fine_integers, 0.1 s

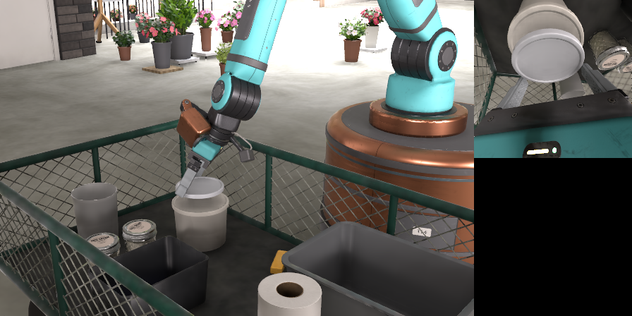R 761 51 145, 36 -31 -88, 65 76 0, 103. Camera 1147 1094 603, -41 -85 -34, -90 43 -1
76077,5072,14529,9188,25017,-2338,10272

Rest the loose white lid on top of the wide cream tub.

75911,5096,14197,9112,25084,-2302,9781
